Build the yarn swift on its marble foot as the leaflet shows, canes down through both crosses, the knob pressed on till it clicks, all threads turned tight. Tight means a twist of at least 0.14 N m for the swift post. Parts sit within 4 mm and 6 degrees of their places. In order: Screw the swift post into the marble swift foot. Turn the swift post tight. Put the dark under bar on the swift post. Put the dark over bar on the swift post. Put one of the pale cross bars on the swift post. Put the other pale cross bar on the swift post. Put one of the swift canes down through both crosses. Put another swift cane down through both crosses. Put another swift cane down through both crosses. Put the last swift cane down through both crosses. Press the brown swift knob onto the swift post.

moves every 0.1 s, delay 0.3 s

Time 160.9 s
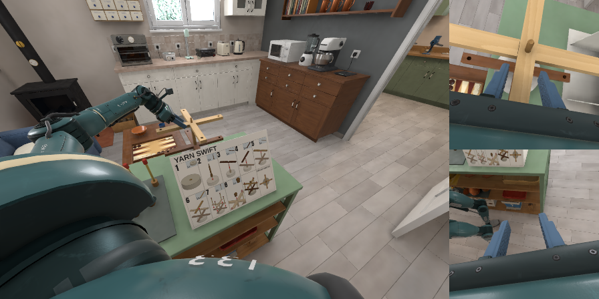C540 R649569272446567551569500572047e627551192 L449595410556577529546500411048e404551321 E534540

L498472499
L500480503
L500490503
hold
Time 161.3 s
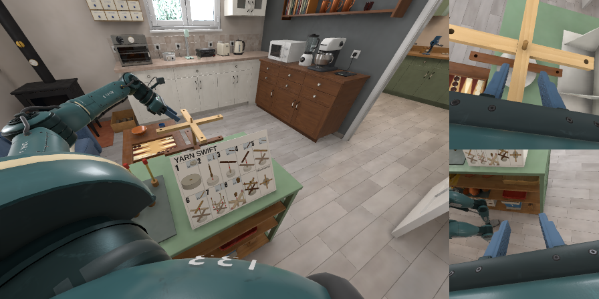C540 R649569272446567551569500572047e627551192 L444583407556577529546501411048e400546318 E534540

hold
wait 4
B501499502
B503496507
L500500501 B508491514
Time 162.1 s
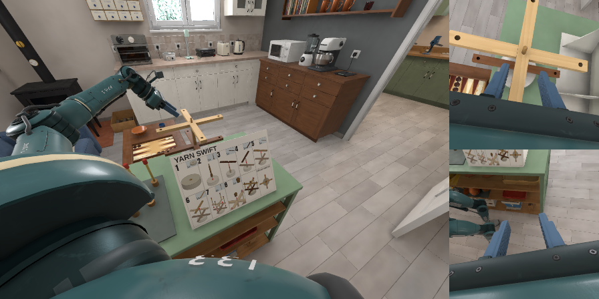C540 R649569272446567551569500572047e627551192 L444579408556577529546500411048e401546319 E534540

B512486521
B517482528
B520478535
B524475542
